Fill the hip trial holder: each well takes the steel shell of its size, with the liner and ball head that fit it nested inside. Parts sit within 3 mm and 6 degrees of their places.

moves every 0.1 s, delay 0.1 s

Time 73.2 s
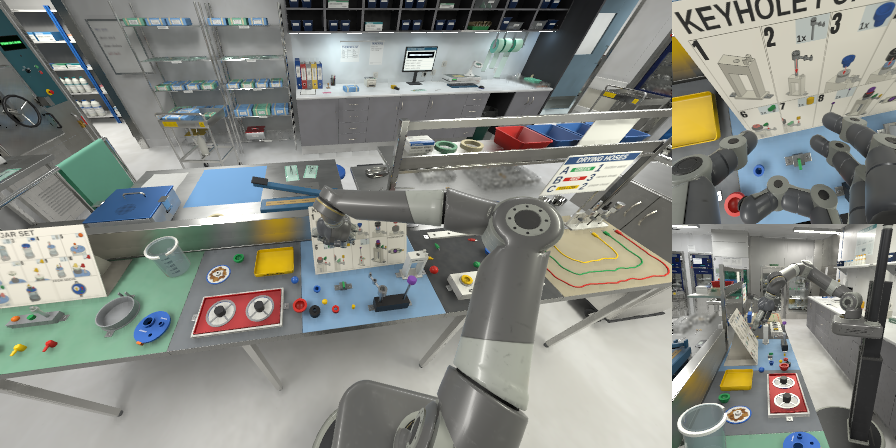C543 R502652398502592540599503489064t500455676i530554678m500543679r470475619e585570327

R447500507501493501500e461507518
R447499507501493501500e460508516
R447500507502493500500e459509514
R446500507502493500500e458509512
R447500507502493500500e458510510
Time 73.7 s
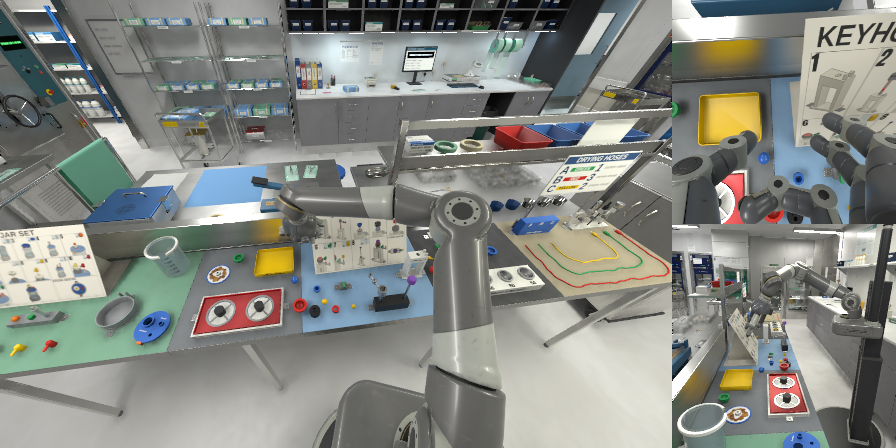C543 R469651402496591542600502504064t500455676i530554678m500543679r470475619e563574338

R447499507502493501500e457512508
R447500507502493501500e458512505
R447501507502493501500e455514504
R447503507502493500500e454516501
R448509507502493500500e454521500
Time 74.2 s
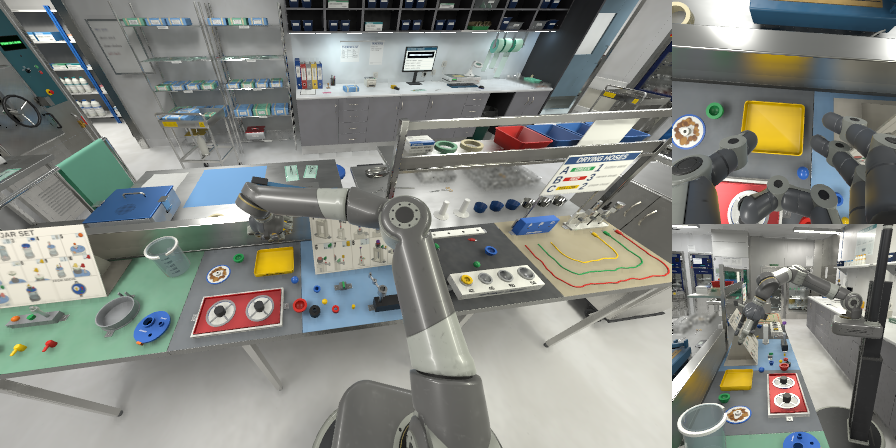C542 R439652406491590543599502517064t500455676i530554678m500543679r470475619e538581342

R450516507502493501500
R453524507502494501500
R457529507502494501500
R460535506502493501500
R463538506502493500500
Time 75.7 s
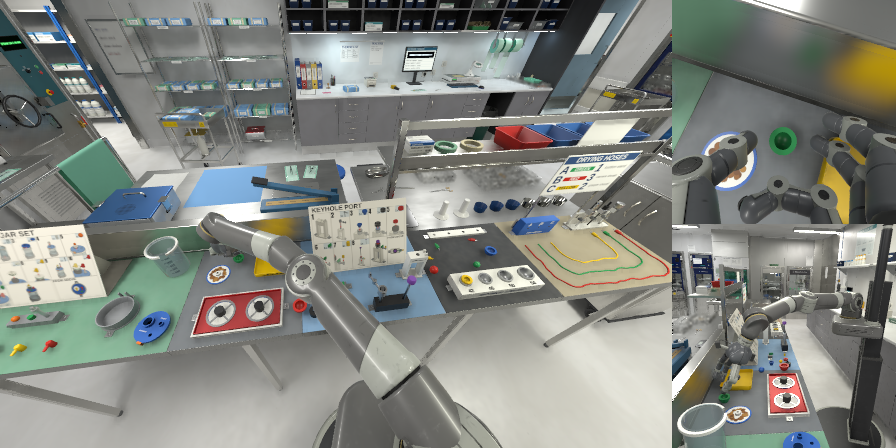C542 R392683413481588543592500540064t500455676i530554678m500543679r470475619e488614329

R501525501
R500523501
R500519499e499516499
R500514500e500512499
R501508501
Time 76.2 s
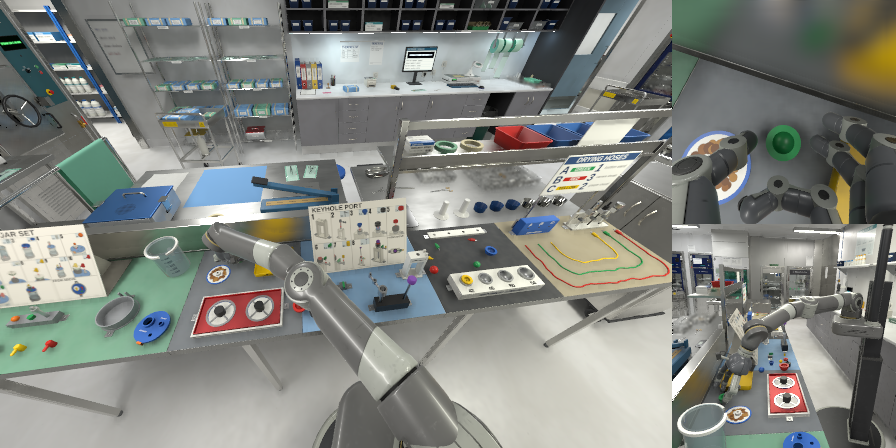C542 R392695413481588543592500540064t500455676i530554678m500543679r470475619e487621329

hold
hold
hold
Rt500512500i500489499m500490499
Rt500514500i500487499m500487499
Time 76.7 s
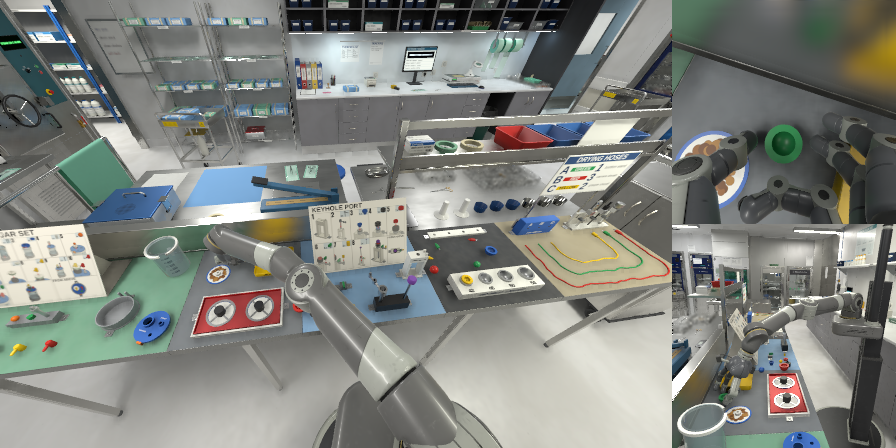C543 R392697413481588543592500540064t500455676i530554678m500543679r470475619e487622328

Rm500488500
hold
Rt500504500m500495500
Rt500506499m500492499
Rt500508499m500489498
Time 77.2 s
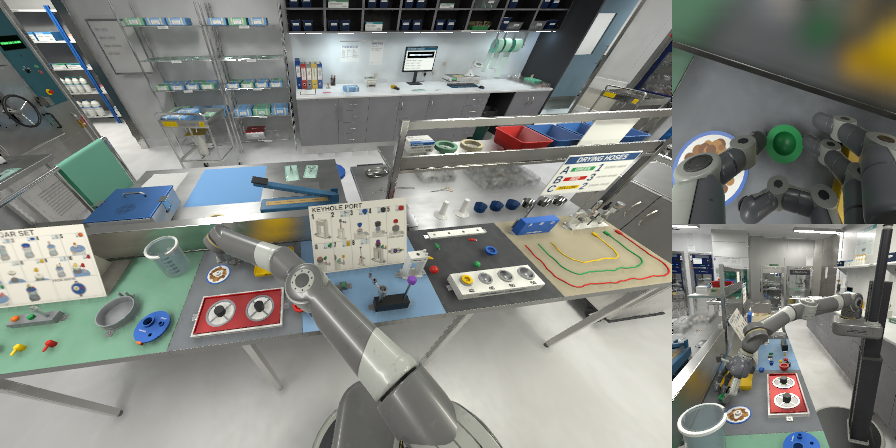C542 R392697413481588543592500540042t500467676i530542678m500532679r470475619e487622328

Rt500510498m500486497
Rt500511498m500484496
Rm500483495
hold
hold
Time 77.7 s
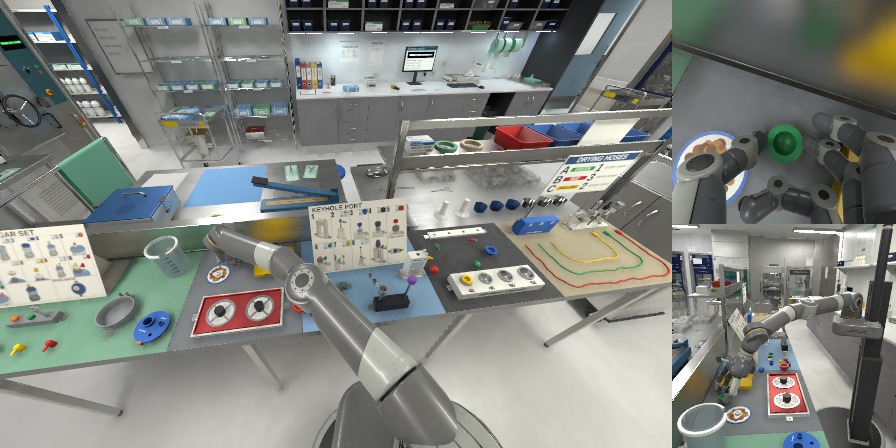C542 R392697413481588543592500540039t500469676i530541678m500531679r470475619e487622328

R501487500
R501472500
R501457500500501500500
R500450499500503500500
R500446499500504500500
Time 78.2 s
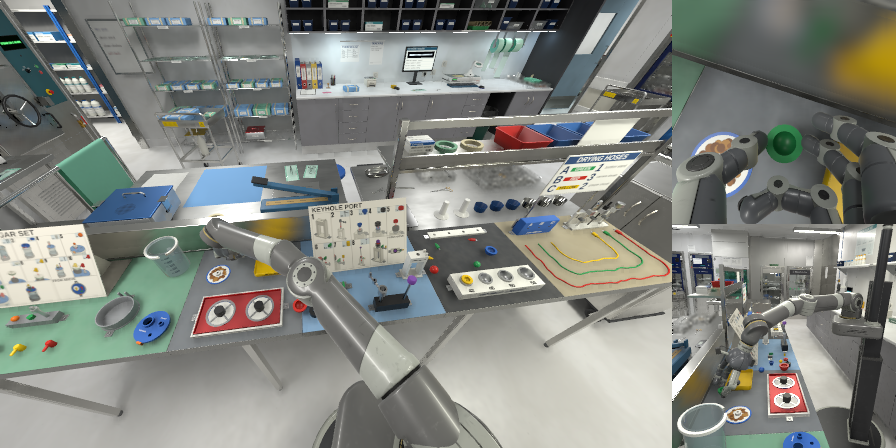C543 R393689413481588544592500540039t500468677i530541678m500531679r470475619e488616330

R503446499499504500500
R513448498499505500500e511471504
R524454497500505499500e528468514
R534467497500504500500
R539481496499504500500
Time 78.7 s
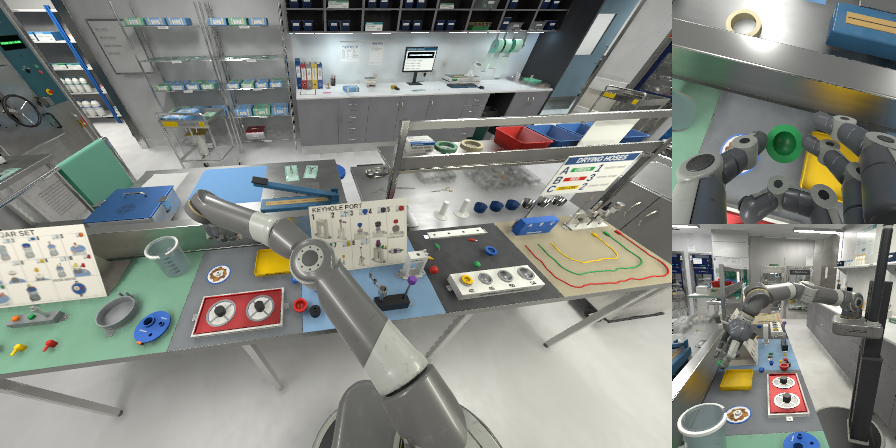C542 R398658413485588545595500532039t500468677i530541678m500531679r470475619e494600331

R545490495499504499500
R550496494499504499500
R555499494499504500500e557481513
R556501494499504500500e555486510
R555501494499505500500e552486505
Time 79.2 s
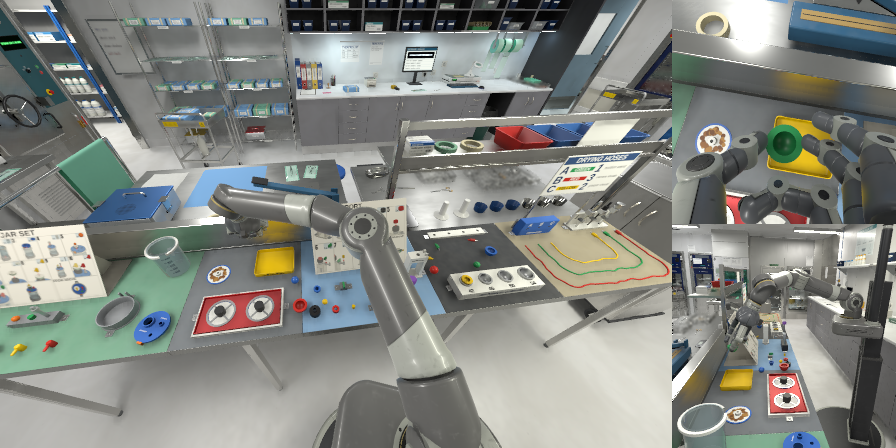C542 R423652410488588547597500525039t500468677i530541678m500531679r470475619e523585341

R554501493499505499500e549486501
R555501493499505499500
R556501494499505500500
R555500494499504500500e547489493
R555501494499504499500e545491491
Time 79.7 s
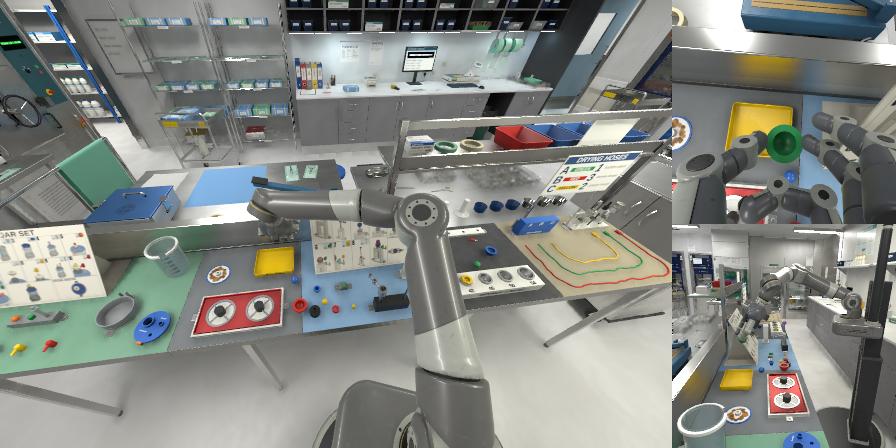C543 R453652406492587548599500516039t500468677i530541678m500531679r470475619e551577340

R555501494499505499500e544491488
R555501493499505500500e543492486
R555500493499505500500e543493484
R555500494499505500500
R554501494499504500500
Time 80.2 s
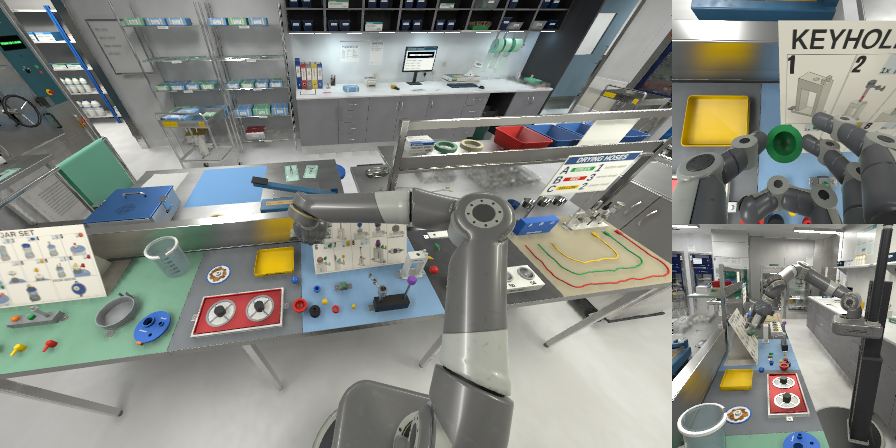C542 R484652402496588548600500507039t500468677i530541678m500531679r470475619e576572333

R554501494499504499500
R554500494499505499500e537497476
R554500494499505500500e537499475
R554500494500505500500e536499472
R555500494500505499500e533498470
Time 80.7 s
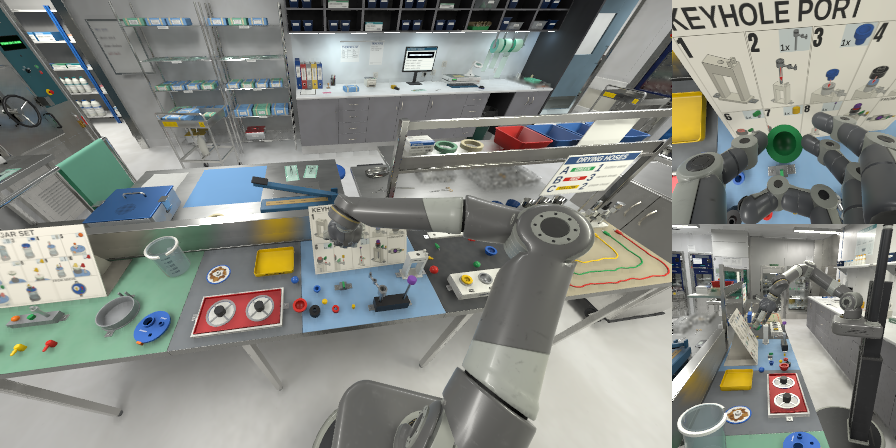C543 R514652399500588548600501499039t500468677i530541678m500531679r470475619e598570320

R554500494499504499500e531499469
R553500494499504500500e529500468
R554500494500505500500e528501467
R554500494500505500500e525501466
R554500493500505500500e523502466
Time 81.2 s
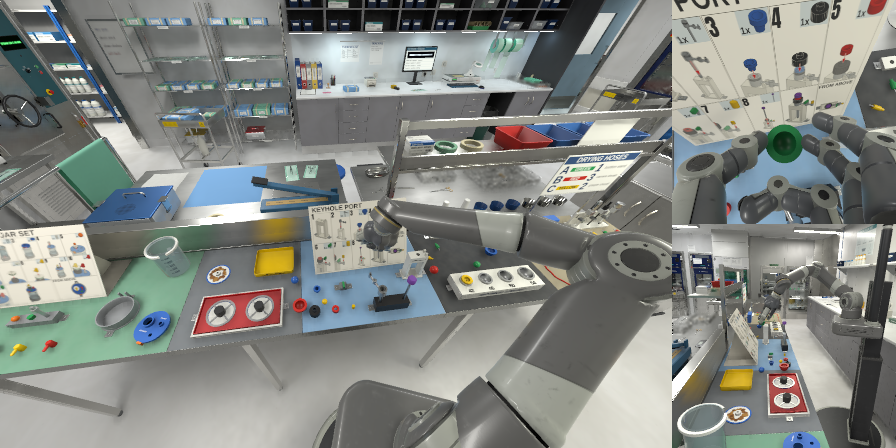C543 R544652395504588547600501491039t500468677i530541678m500531679r470475619e616570302

R554501494500505499500e521503467
R554500494500504499500e518504468
R554500494499504500500
R554499494500505500500
R554500494500505499500
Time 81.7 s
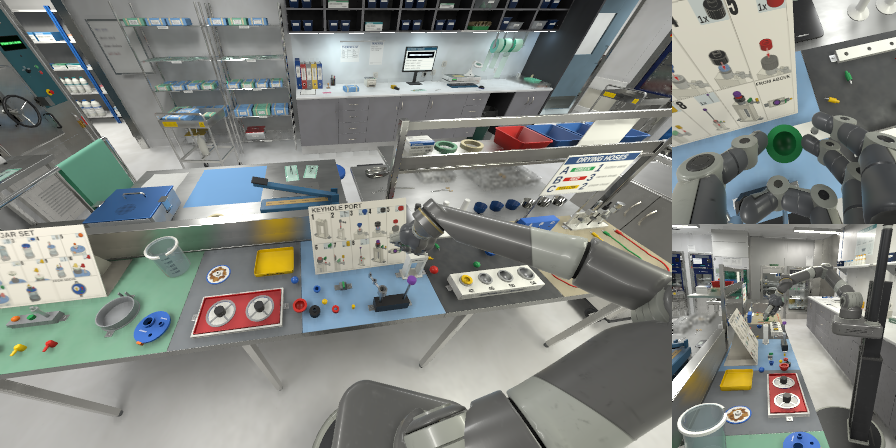C542 R574653392508588547598500482039t500468677i530541678m500531679r470475619e627572282

R554500494500505499500e511506472
R553500494500505500500e511509473
R554500494500505500500e509507475
R554500494500505499500e507506477
R553503494500505499500
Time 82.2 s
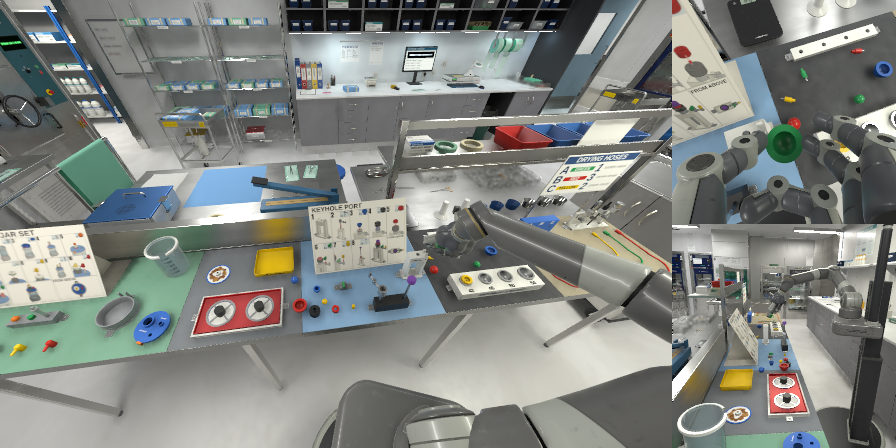C542 R601652389512588546597501474039t500468677i530541678m500531679r470475619e633575267

R553508494500505500500
R552513494500504500500
R550520494500504500500e508516489
R546527494500505499500e509521492
R542533495500505499500
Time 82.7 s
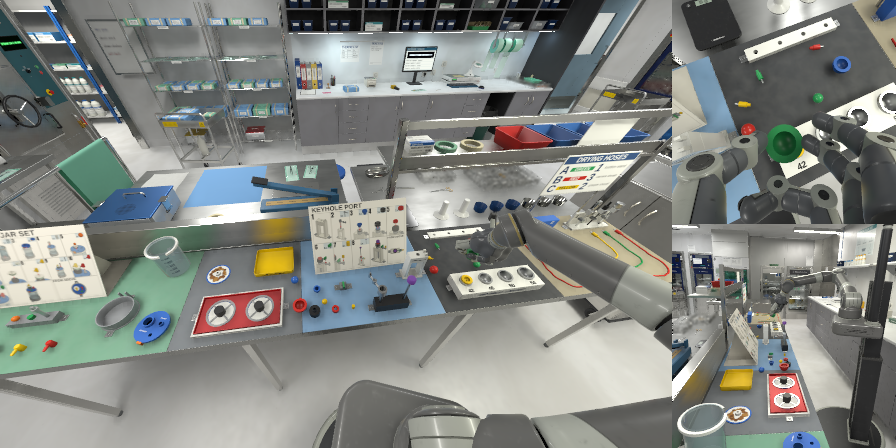C542 R633658385516588544594501466039t500468677i530541678m500531679r470475619e637581258

R537535496500505499500
R532534496500504500500
R526530497500503500500
R521524498501502499500
R513515499
